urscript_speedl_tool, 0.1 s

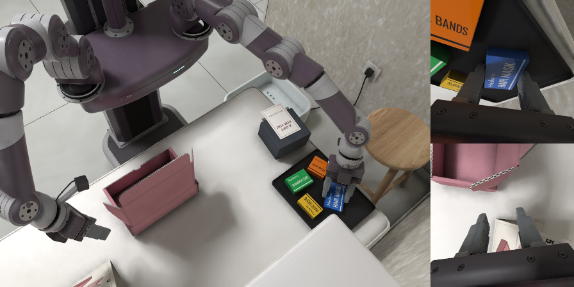R -261 875 248, 41 91 7, 78 -31 -55, 44. L 381 1031 399, -5 90 -44, 95 -9 -29, 53. Base. Camera 1754, 2 88 48, 100 -2 0

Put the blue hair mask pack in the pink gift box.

speedl(in_tool([0.000, 0.000, 0.000, 0.00, 0.00, 0.00]), a=5) # right
rq_move(134) # right
speedl(in_tool([0.002, -0.004, -0.001, 0.00, 0.00, 0.00]), a=5) # left
rq_move(119) # left
set_base([0.000, 0.000, 0.00])
